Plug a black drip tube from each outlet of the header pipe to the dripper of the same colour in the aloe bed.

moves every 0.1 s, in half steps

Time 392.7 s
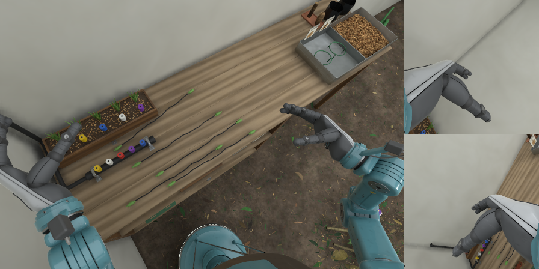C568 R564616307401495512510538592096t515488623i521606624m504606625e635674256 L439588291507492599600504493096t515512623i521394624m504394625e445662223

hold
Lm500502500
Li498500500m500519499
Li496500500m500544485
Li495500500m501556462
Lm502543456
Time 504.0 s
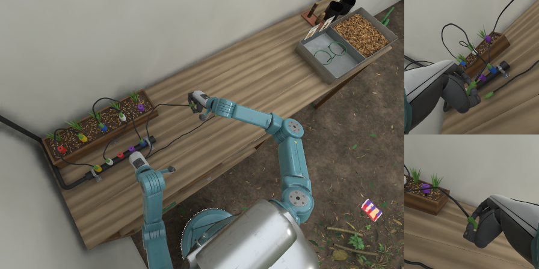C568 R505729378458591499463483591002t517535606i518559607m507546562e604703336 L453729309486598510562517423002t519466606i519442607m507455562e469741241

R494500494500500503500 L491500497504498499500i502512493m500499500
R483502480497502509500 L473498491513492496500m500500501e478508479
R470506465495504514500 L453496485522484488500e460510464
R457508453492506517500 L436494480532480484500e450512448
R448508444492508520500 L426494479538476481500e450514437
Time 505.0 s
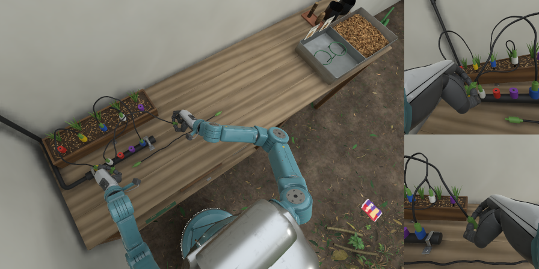C568 R484732354432574495477486596002t517535606i518559607m507546562e594718331 L424726302498583555588528461003t518466606i518443608m507454562e457748218

R442512439489508526500 L426498481541474481500t500486493i503515489
R441512437489508526500 L430500483539474482500t501483491i504517487e514516472
R441512437491510527500 L433500485538472481500t502481489i505519485e504510473
R440512439489510528500 L436498488538472481500e501506476
R438512440489510531500 L439498491539474482500t502481490i504519486e508506486
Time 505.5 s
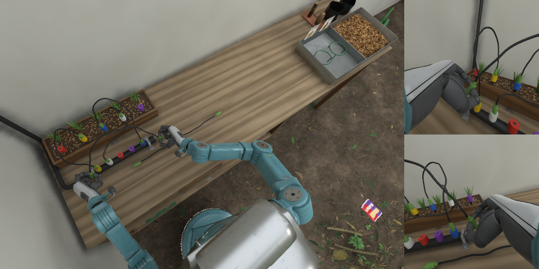C568 R467734338416554495488491599002t518535606i518559607m507546562e581732321 L405725298494559581598519493002t518466606i518443607m507455562e460751211

R438514440488510533500 L442500494539474482500e510506493
R438514443488510533500 L443502498539474480500t501485493i504516489m500499499e509504503
R434510447489508528500 L443500504538474481500t501486494i503515490e503498511
R430508452492506520500 L434496517529480487500t501490496i503512492e485488521
R427506457496504510500 L417494534515490493500e458472535
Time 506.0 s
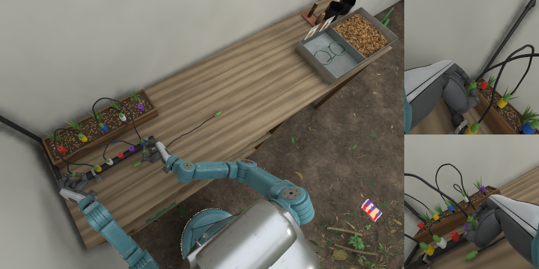C568 R450736323405531497497500600002t518535606i518559607m507546562e566743303 L389723299482531593598502518003t518466606i518443607m507454562e460751212

R423504473e429480476 L415492554t501489495i503513491m500500501e447458552
R422500494e431456505 L429492576t501486493i503515490e456450569
R431498511t502512494i503488493e438446521 L448494586t502483491i504517488e470450574
R444498518t502515492i503486491e449448521 L463498581t502481489i504519485e480454567
R455500518t502517491i502484490e459456513 L473500565t503479488i504521484e481458551
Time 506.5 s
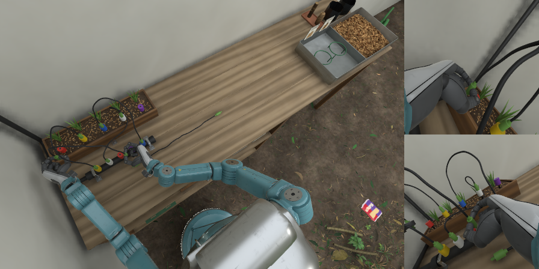C568 R431737321404529498498500600002t518535606i523558607m507546562e549733302 L371722318482529594598500519002t517466606i519443607m507454562e449739228

R462504516t503519489i500482488e466460509 L480500553t503477486i505523482e479462536
R468508513e469464506 L481504543e481466526
R472512509t503515492i502485490m500500499e472468503 L482512536t503478487i505522482e488472524
R480512506t502511495i502489493e480476500 L488514527t502482491i504519486m500500499e495480520
R490506502t502510496i502490494 Lt502486494i503516489m500500498
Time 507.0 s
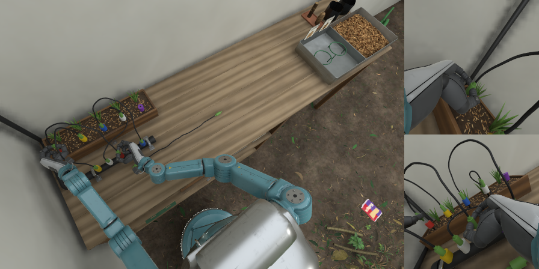C568 R423739324404529498498500600002t518535606i518559607m507546561e541724304 L366724328481529594598500519002t517466605i519443607m507454562e445730235

Rm500500501 Lt502490496i503513492
L500500500t501491496i502512492
Lm500500501
hold
hold
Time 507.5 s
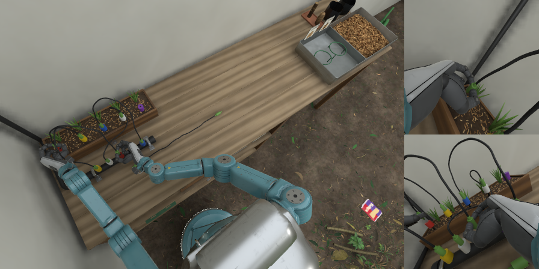C568 R422739324404529498498500600002t519535606i518559607m507546562e540724303 L366724329481529594598500519002t516466606i524444607m507454561e445730236

hold
Lt504490496
R501500501
hold
R500500503
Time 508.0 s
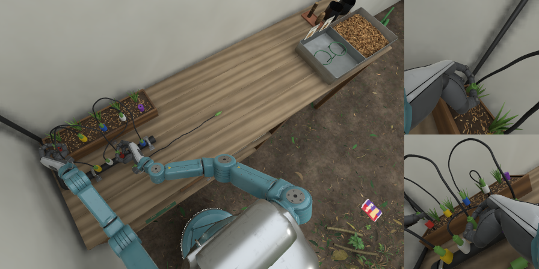C568 R423739324404529498498500600002t519535606i518559607m507546562e541724304 L366724329481530594598500519002t517466607i524444607m507454562e445730236

hold
hold
Lt504489495m500501501
L500500500500500494500
L500500500501500482500
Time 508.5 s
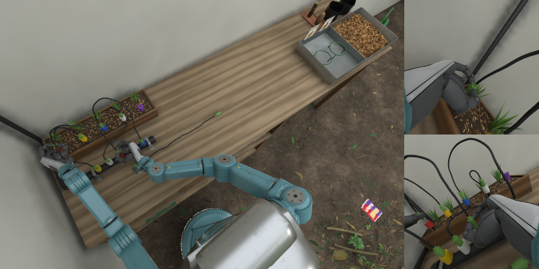C568 R423739324404529498498500600002t519535606i518559607m507546562e540724304 L366724329482530594598499519002t517466607i524444607m507455562e445730236

L499502499500500472500
L499502499500500469500
L500502500500500475500
L500502500500500486500t504489495i497512492
hold
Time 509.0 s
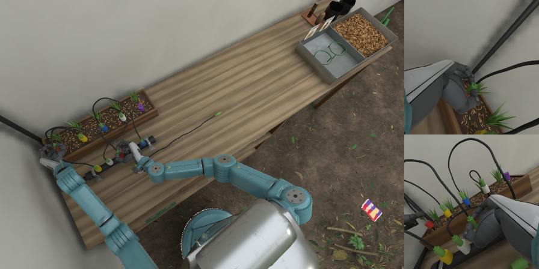C568 R423739324404529498498500600002t519535606i518559607m507546562e540724304 L366725329489533594596478519002t518466607i523443607m507455563e443726238

L500500500
Rt500511494 Lt503488494i500511493
hold
hold
Li502510494
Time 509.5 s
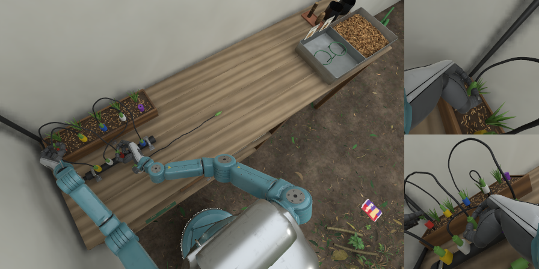C568 R423739324404529498498500600002t518535606i518559607m507546562e540724304 L366725329489533594595477519003t521467607i519443607m507455563e443726238

hold
hold
R501502499504500501500 L500500500497500511500
R500504497510500501500e500496503 L500500500498500523500
R500506497 L501500499498500528500
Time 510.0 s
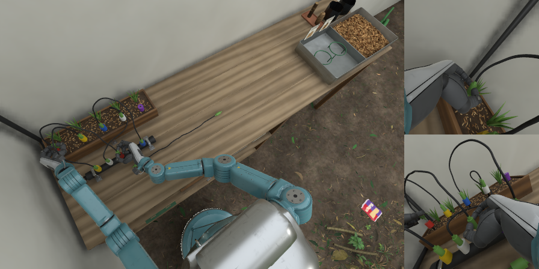C568 R423739324404529499498497600002t518535606i518559607m507546562e540724304 L366725329486533593597485520003t521467607i519443607m507455563e444727237

L500500500498500531500
L500502500498500531500
L500502500498500528500
R500506500 L500508500
R500514500e499496501 L500514500500500506500
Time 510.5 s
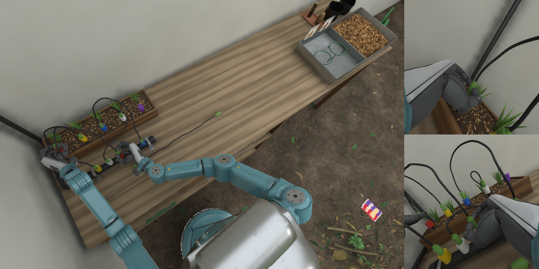C568 R423740324404529499498496600002t518535606i518559607m507546562e540723304 L366725329479531593598509520003t521467607i519443607m507455563e446731235

R500518500 L499518499
R501516501 L499518499
R500518500506500500500 L500518500497498506500
R499520501511500500500t501512494i502488494 L501524501496500510500t499486493i503513493
R499520501t501515492i503486492 L501524504t499483491i503515491
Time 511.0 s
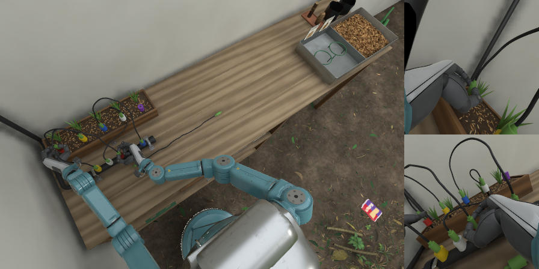C568 R423743324404528500498491600002t519535606i518559607m507546562e539723302 L366727328477530593597514520002t522466606i519443607m507455563e447732236

R499516501503500497500t501517490i504484490 L500522503499500501500t499481490i504517489
R499512501t501519489i504482488 Lt499480488i505519487
Rt501521487i504480486 Lt499478486i505521485
Rt501523485i505478484 Lt498477485i505522484
hold
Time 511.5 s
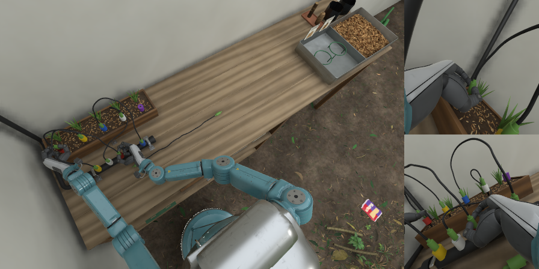C568 R423744324404529501498490599001t519536605i519559607m507546562e539724302 L366728328476529593597516520001t523465606i519443607m507455563e447732236

Rt501522486 Lt498478486
hold
L501512504496500501500
L501502504494500503500
L501494501496498504500
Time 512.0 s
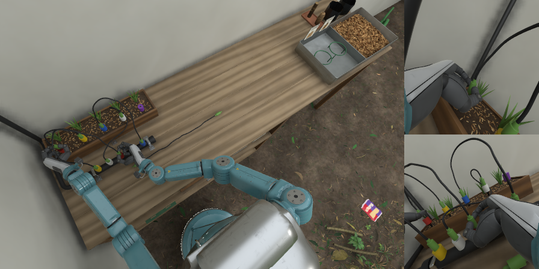C568 R423744324404529501498490599001t519536605i519559607m507546562e539724302 L366728328476531592597518519001t523465606i519442607m507455563e447732235

L500488500497498506500
L500488500t498479486
L499494501499500501500t497482490i504519487m500499499
L499498501t497486492i503516489m500499498
Lt498490495i503513492
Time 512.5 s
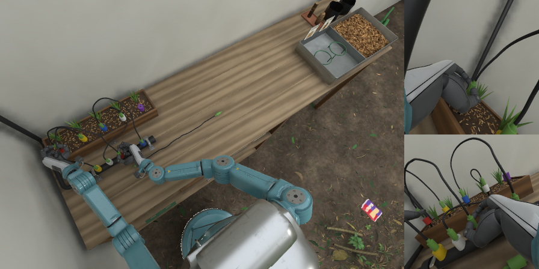C568 R422744324404529501498490599001t519536605i519559607m507546562e539724302 L366726328474532591596521520002t519465606i519442608m507454562e448732236

Lt499491495i502512492
Lm500500501
hold
hold
L499502501
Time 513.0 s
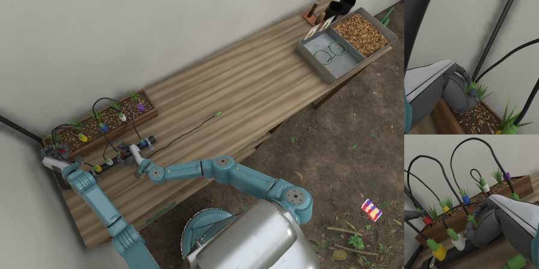C568 R422744324404529501498490599001t519536605i519559607m507546562e539724302 L366725328474532591596520520002t517466606i520442608m507454562e448732236

L497504503
hold
L499502501
hold
hold
L499502501500500497500t502490496
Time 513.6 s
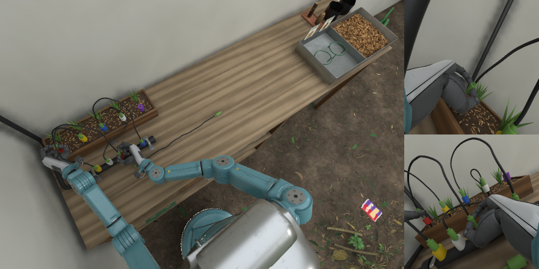C568 R422744324404529501498490599001t519536605i519559607m507546562e539724302 L366726328474532591596520520002t517466606i520442608m507454562e448732236

L499502501503500489500
L500502503505500480500e487492496
L500502503505500477500
L499502501504500479500
L499500501501502487500
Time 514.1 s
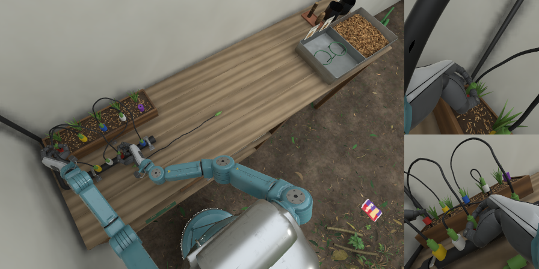C568 R422744324404529501498490599001t519536605i519559607m507546562e539724302 L366726329480532593598503520003t517466606i520443608m507454562e446730236

hold
hold
hold
L501504501
L504506501
L504506501
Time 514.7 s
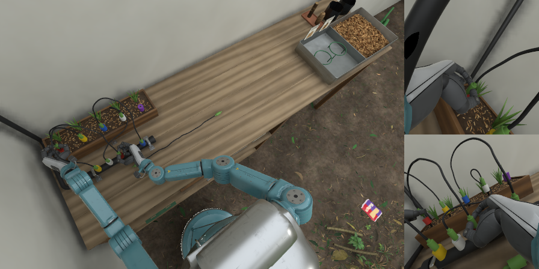C568 R422744324404529501498490599001t519536605i519559607m507546562e539724302 L367726329481532593598503519003t517466606i520443608m507454562e445730235

Rt500521487i505477483 L501506501501498499500
L499510501
L499514501t503489495
L497518500503500497500
L496520501504500493500
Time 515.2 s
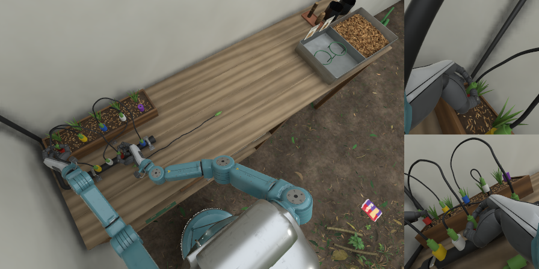C568 R422744324404529501498490599001t519536605i519559607m507546562e539724302 L367728329480530593598501520003t518466606i520443607m507454562e446731236

L497520503t502487494i501514491m500501501
L499516501501500496500t502484492i502516489
Lt502482490i502518487
Lt503479488i503520485
Lt503477487i504522484
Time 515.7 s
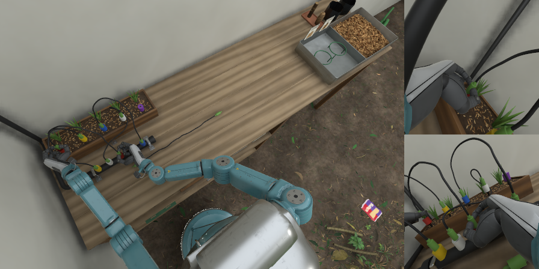C568 R422744324404529501498490599001t519536605i519559607m507546562e539724302 L366728329481529594598499520002t518466605i519443607m507455563e446731236

Lt504477486i505523482
hold
R500512503500500500500 L501514501
R500514503503500500500 L503520503499500501500
R500518503506500500500 L501526504499500504500
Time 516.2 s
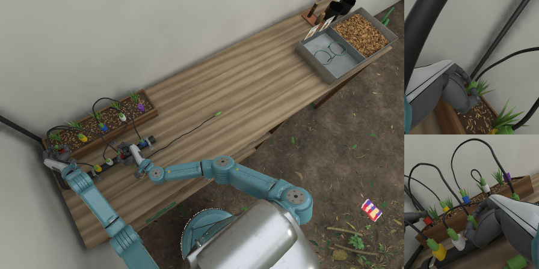C568 R422744324404529501497488599001t519536605i519559607m507546562e539724302 L366729329481528594598501520001t519465605i519442607m507455563e446731236

R500522503507500498500 L503532506499500507500
R500526506506502497500 L504536504497500506500t502478488
R500528506506502497500 L504538504497500503500
R502530507506502497500t502522485i505478485 L503542506499500501500t501477486i505523484
R500530508 L503544506499500501500
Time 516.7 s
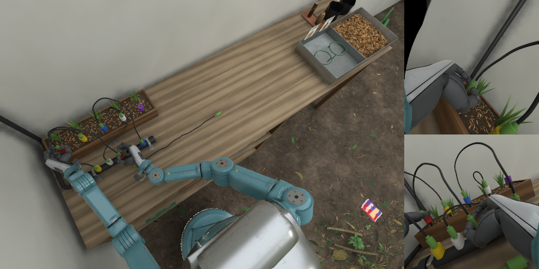C568 R422745324404529503498481598001t521537604i519559607m507546562e538724300 L366730329479526594598507520001t520464605i519442607m507455563e448732236

R500532508501500499500 L502540507497500500500
R502530507501500499500 L502540507496500499500
hold
hold
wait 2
R500512503496500499500 L501524504498500493500
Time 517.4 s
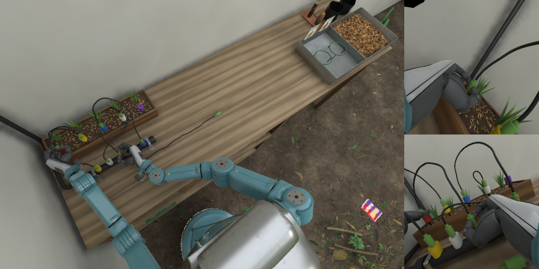C568 R422746324404529503497480598000t522537604i518559607m507546562e538724300 L366731329479525594598509520000t521464604i519442607m507455563e448732236

R501504501494500500500 L500510503500500489500
R500500500493500502500 L500502503501500490500
R500498500 L501498501501500493500
R500498500 L501498501
Rt500519489i504481488
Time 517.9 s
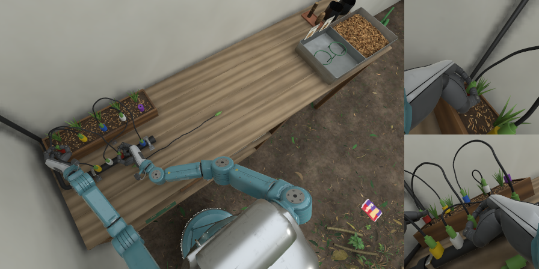C568 R422745324404529502497483599000t520537605i518559607m507546562e539725301 L366730329480526594598503520001t519464605i519442608m507455563e447733235

Rt500515492i503484491m500500498 Lt502480487i505521485
Rt500511494i503487493 Lt502482489i504519487m500500499
R500498500t500513493i503486492m500500499 Lt503480487i505521485
Rt500516490i501484489m500500501 Lt503478485i506523483
Rt500519488i500482487
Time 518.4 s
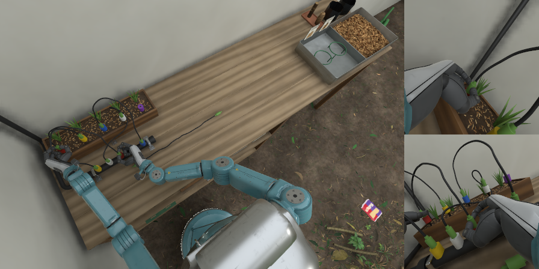C568 R422745324404529502497484599001t520536605i518559607m507546561e539724301 L366730329480526594598503520001t519464605i518442608m507455562e447732235

Rt502521486i505480486
Rt501518489i503483489
Rt500507497i501493497
R500498500t500499500i501500500
Rt500498500i500501500
R500496500499500501500t500498500i500501499
R501494501492500506500t500498501i499502499
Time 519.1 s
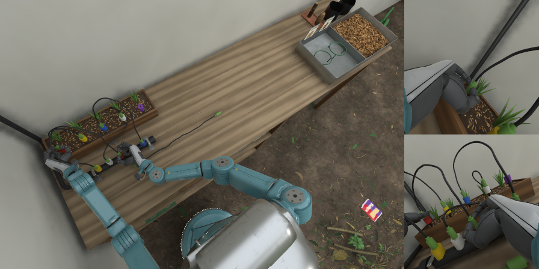C568 R422744324404528502497484599005t519534605i518561608m507546562e539724301 L366730329480526595598503520001t519464605i518442608m507455562e447732235

R503494503483500512500t500495501i499504500m500499501
R503492503479500516500t499494501i499505500m500498506
R501488501478498517500t499494501i500503501m500498508
R503492500485498510500t499498500i500501500m500499509
R503498500t499500500
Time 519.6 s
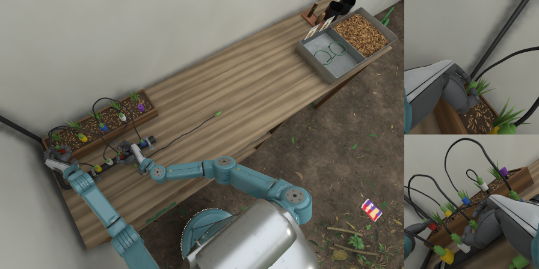C568 R423741324402518497497500600012t518527607i518566608m507543571e541726302 L366730329480526595598503520001t519464605i518442608m507455562e447732235

Rm500500504
hold
R501500501t499499500i499502500m500500502 Lt503481489i505519487
R520494503i500502500 Lt501492496i502508496
R544486501e542506540 L500500500t500501500i500501500
R555480495t500499500 L501500499t500501500i500499500
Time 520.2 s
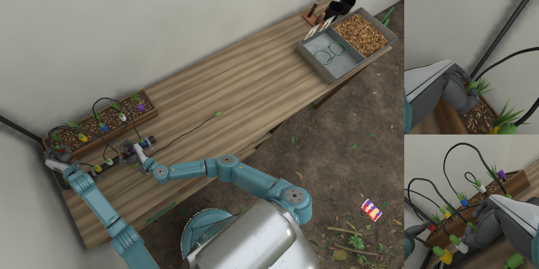C568 R427740324402518498498500600013t517527606i517567608m507543574e546727306 L366730329480526595598503520002t519465605i519441608m507455562e447732235

R554472485e551522525 L501500496t500502500i499499500
R545460468503498491500e543528508 L504498479t500502500i500499499
R539444454507496484500e527514509 L511494457t500505500i500496499m500500501
R539432440508494477500e512490520 L518492445t499507501i499492498m500501506
R544428434509494473500e502466533 L520494445i499493500m500500507
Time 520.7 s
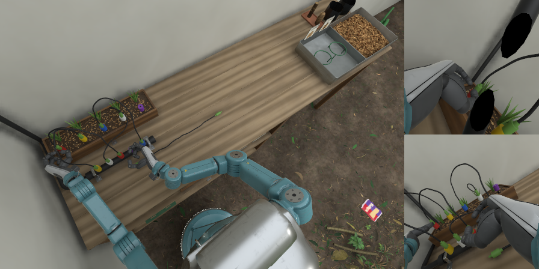C568 R440728315404528496495497600014t517526606i518568608m507543574e555730311 L369729321480526595598503520010t519471606i518436607m507456564e448738228

R561434451511492472500e511458544 L527494440i500497500m500499507
R582444476508492472500e529460550 L539496434t499501500m499500506
R595454503508492472500e545462554 L560500438m499501505
R599462521509492470500e557458556 L580504449
R597472535512492464500e562450554 L593510470497502500500
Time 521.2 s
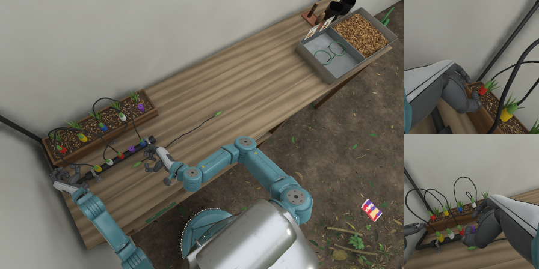C568 R461715310415552493487490599014t517526606i518568608m507543574e563720324 L382728306480526594598503520014t517474606i518433608m506456573e456748213

R597478544515492459500e563442553 L593510487492504503500i499500500m500500501
R594484549513490457500e569442547 L579510499478510509500
R594486552511490460500e576444540 L559506505466516515500
R594488555511492463500e582448530 L550502506461520515500
R591492555511494466500e582456521 L550502509459520516500
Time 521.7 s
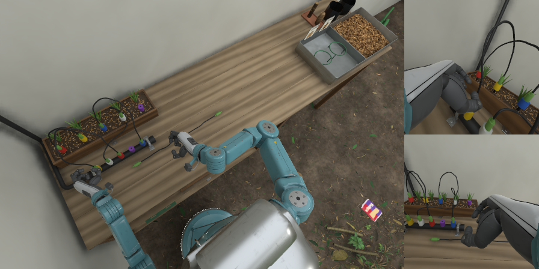C568 R488712323439579495474485595014t517526606i518568608m507543574e583706336 L402731305487545588599514508014t517474606i517433608m506457574e459751207

R571494547508494474500e569466512 L554502510459520516500
R546498530504496484500 L557504513459520516500
R501498501501500499500 L560506513458520515500
R469500481497502509500 L562506516459520516500
R497502500500500500500 L565506519461520515500e478480537
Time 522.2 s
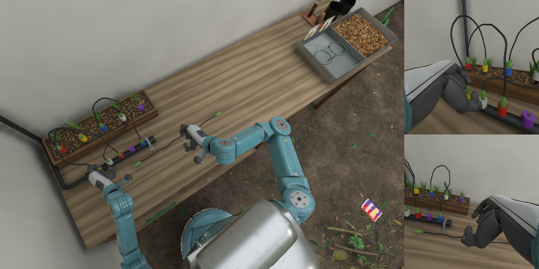C568 R495711328446584497470485594014t517526606i518568608m507543574e589702337 L417733308492573567595527482014t517474606i517433608m506457574e452746211

R553502537505496483500 L570506520461520515500
R587500559509494473500 L577506521459520516500
R590500562509494470500 L578508523459520516500
R587502562509494467500 L575510523458520515500
R587504562511492466500 L572510523458520515500
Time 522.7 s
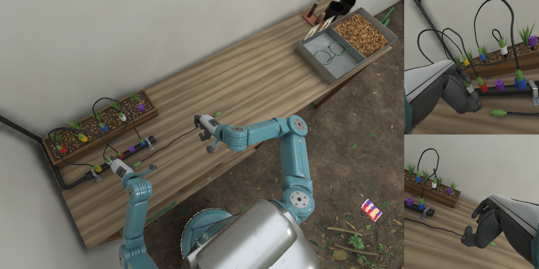C568 R515712342466594501463486592014t517526606i518568608m507543574e607696337 L437736312489592537585528456014t517474606i517433608m506457574e451741225

R586506564512490464500 L570510523461520515500
R584508565514492463500 L567510520461518515500
R582512565513492457500 L563510519459518516500e515466562
R580518567513490457500 L561510520459520516500
R576524571512490464500 L557510519461520515500
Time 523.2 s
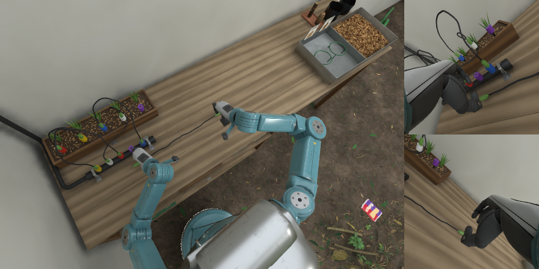C568 R538715360500599511450490586014t517526606i518568608m507543574e621691333 L454739317479598504572518433014t517474606i517433608m506457574e455733241

R570534574508494474500 L555510518461520515500
R546552573508496477500 L548510516461518515500e564490546
R518570568508494474500 L544510515465516513500e594510535
R484582557511494472500 L545512513475512509500e587512526
R463586544511494472500 L548512513486508506500e561504517
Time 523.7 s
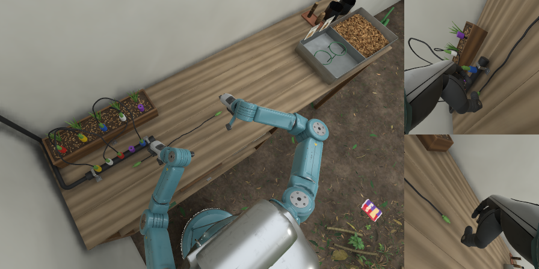C568 R548730378523595520444497583014t517526606i518568608m507543574e621694332 L467741320466591477559502419014t517474606i517433608m506457574e472731253

R457578530508494477500 L551516513e543498513
R464566523507496484500 L553518512e531496511
R478556514504498493500 L541524509500500500500e513496507
R487546507 L523530505e496498501
R494528503 L507522501e491500497
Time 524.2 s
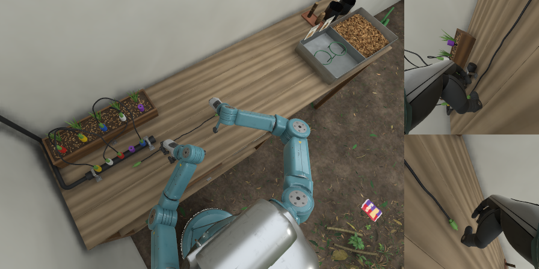C568 R541747384535590525441500581014t517526606i518568608m507543574e610702335 L477747323465590475558500419014t517474606i517433608m506457574e478731255

hold
hold
hold
R500500500
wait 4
L501500499
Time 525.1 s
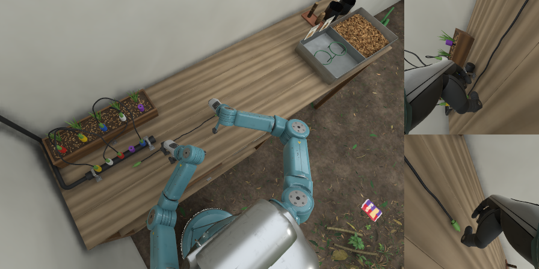C568 R541748384534591525441500581014t517526606i518568608m507543574e610702335 L478748323465590475558500419014t517474606i517433608m506457574e478731255

hold
hold
hold
R506522503500502500500
R509544506501504499500
R509552506501504499500
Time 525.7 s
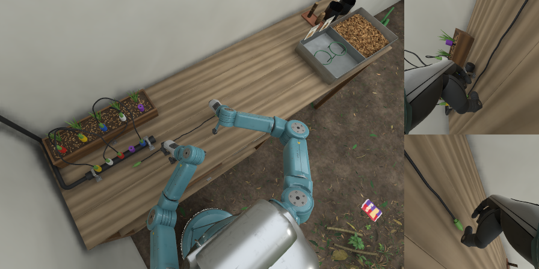C568 R542752385535590525442500582014t517526606i518568608m507543574e610704334 L478748323465590475558500419014t517474606i517433608m506457574e478731255

R504546504501504499500e494512497
R503542500501502496500 L500498500
R501534501t500503500i500497500
R500522500500500500500t500505500i500495500
R500508500499500504500
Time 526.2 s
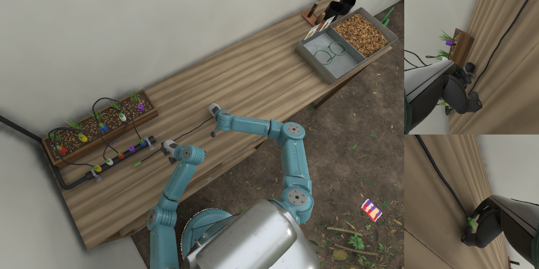C568 R543762386537590525444500583011t517528606i518565608m507543574e608707333 L478748323465590475558500419014t517474606i517433608m506457574e478730255

Ri500495500
Ri501495500
Rt501501500i501495500
Rt501502500i501495500
Ri499500500
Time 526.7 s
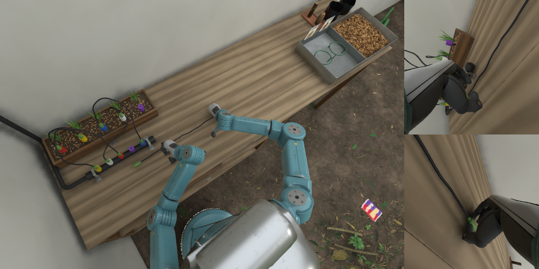C568 R543762385536590524444500583004t518532607i519559608m507543574e609707333 L478748323465590475558500419014t517474606i517433608m506457574e478730255

Rt501508496i501492496m500500499
Rt502517490i503484490m500500497
Rt502520488i504481487
Rt501516491i503484490m500500497
Rt501513494i502486492m500500497
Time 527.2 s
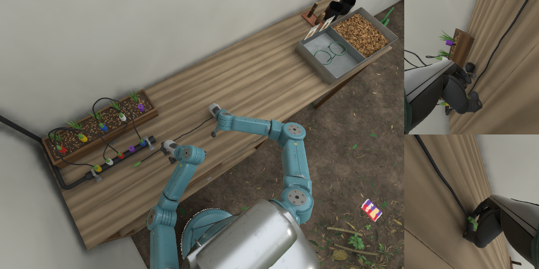C568 R543762385536590524444500583001t518535605i519558607m507543571e609707333 L478748323465590475558500419014t517474606i517433608m506457574e478730255

R501498501t501510496i502488494m500500497 L500500503
R511488508t502512494i502486492m500500497 L493496516e490488510
R524478515t502515492i500483490m500500497 L485492530500502500500e481472520
R534474525t502511494i499487492m500500497 L477488544e475456526
R540480528t502510495i503488493m500500497 L474482553500504500500e476444530
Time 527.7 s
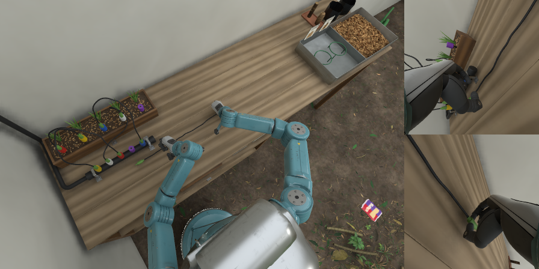C568 R547758388536590524444500583001t517535606i521558608m507544567e612705333 L475746328465590475557500418014t517474606i517433608m506457574e475725258

R551486536i500488493m500500497 L477476561e484434534
R560492542 L485474561501504499500e492430534
R567494546 L509476539501504499500e502446524
R571498547m500501499 L528486514501504499500e504470513
R571500547 L527510501e500490503
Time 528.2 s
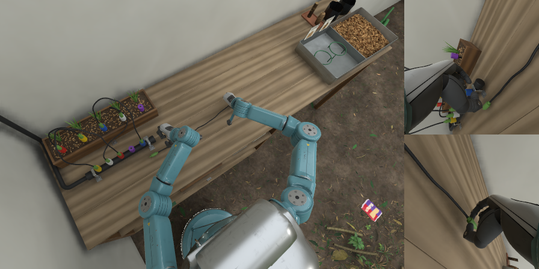C568 R563756400536590524444500583001t518534606i521558608m507544564e621701331 L474741340464590476555500416014t517474606i517432608m506457574e473710266

R567500546 L513532498e494502497
R554500539 L501538499e493506496
R540500528 L500530500e494504497
R521498515t502510495 L500516500
hold
